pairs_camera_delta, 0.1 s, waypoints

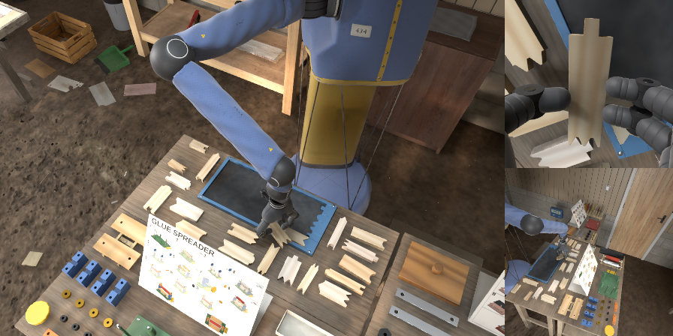R 83 215 1404, 0 59 81, 83 -45 32, 31, tips 0 -29 159, 15 25 160, -15 25 160. Base. Camera 1326, -1 -58 -81

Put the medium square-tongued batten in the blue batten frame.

position x=-29 y=-31 z=+33 rotation rx=+0.2 ry=-14.1 rz=-19.8 grip=-15 thumb thumb_x=+0 thumb_y=+6 thumb_z=-3 index index_x=+0 index_y=-5 index_z=-2 middle middle_x=+0 middle_y=-5 middle_z=-2 | base forward=+0 left=+0 turn_left=+0.0
